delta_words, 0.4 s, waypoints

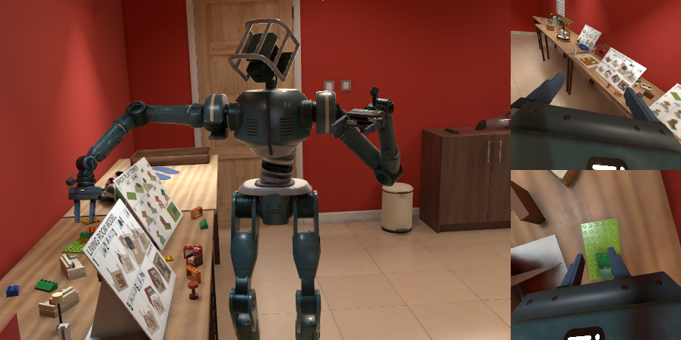R -650 571 1802, -3 94 -34, -99 0 11, 44. L 289 239 1595, -65 22 -73, -75 -3 66, 110. Base. Camera 672, -1 22 98, 100 4 0

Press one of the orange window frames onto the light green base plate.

R right 49 up 108 near 89 tipaway 1 ccw 20 L right 0 B500500500
